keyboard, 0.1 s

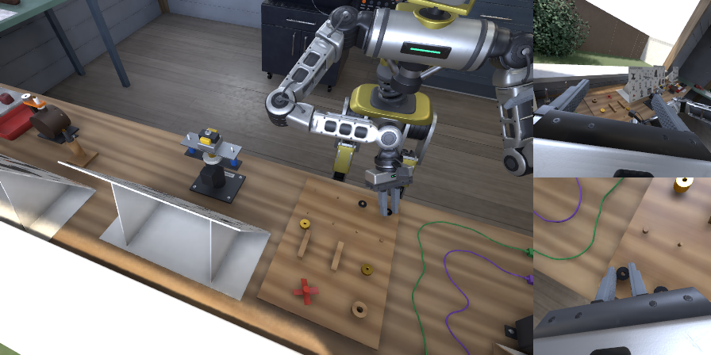R 338 683 448, 14 84 -52, -96 0 -26, 23. L 499 352 418, -91 7 -41, -41 -10 91, 110. Base. Camera 716, 0 77 64, 100 0 0

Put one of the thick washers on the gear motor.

R> a1 r9 e1 x22
